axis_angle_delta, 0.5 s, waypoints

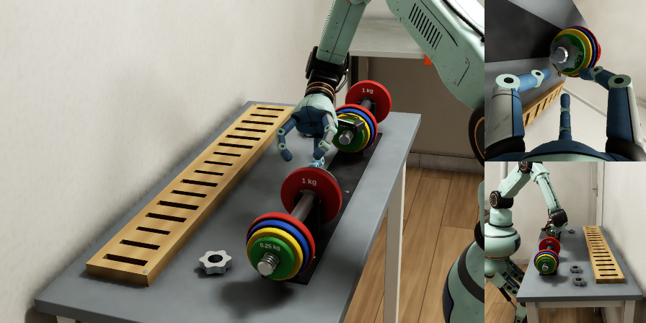R 340 -151 108, -8 88 -47, 15 47 87, 50, tips 0 -33 144, 29 17 144, -29 17 144. Base. Camera 1 927 635, 36 -83 -42, -93 -37 -6

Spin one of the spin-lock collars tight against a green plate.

position: -3.1 -1.5 -2.0; rotation: -0.98 -0.02 0.20 13.1; gripper: 7.3; thumb: 0.0 -1.2 0.3; index: 0.9 0.5 0.2; middle: -0.9 0.6 0.2
base: 0.0 0.0 0.0
